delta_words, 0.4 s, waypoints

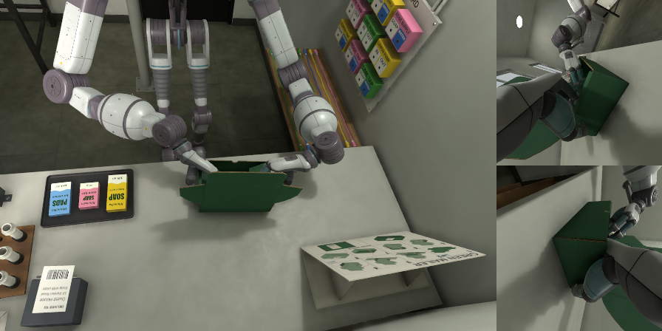R 0 974 422, 2 59 -81, 100 4 4, 19, tips 21 38 153, 30 77 155, 6 78 154. L 223 938 447, -26 77 -59, 96 25 -11, 43, tips 22 -29 153, 30 -94 154, 6 -90 154. Base. Camera 1005, 14 86 50, 99 -16 0

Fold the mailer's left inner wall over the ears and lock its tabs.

R down 4 near 1 tipnear 1 close 2t500502500i500500500m500500500 L right 7 down 17 near 2 tipnear 11 ccw 7 tipright 8 close 8t500495500i500505500m500502500 B500500500
